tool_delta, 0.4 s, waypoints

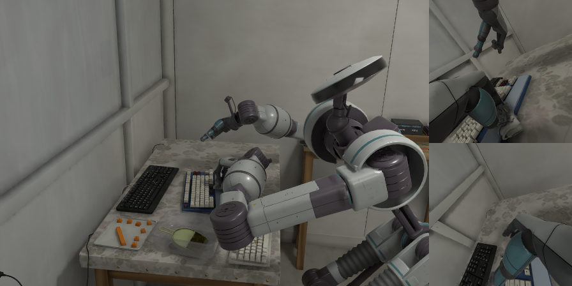R -39 676 1909, -80 57 -17, 2 31 95, 83, tips 21 -14 152, 22 125 154, 8 55 93. L 51 816 1736, -25 93 26, 64 36 -67, 5, tips 23 -40 154, 26 -68 156, 5 -63 155. Base. Camera 873, 0 34 94, 100 -1 0

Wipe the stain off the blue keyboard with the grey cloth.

R500500500500500500499t500500500i500504498m500500500 L462536489501501500495t502468488i503524491m502510495 B500500500
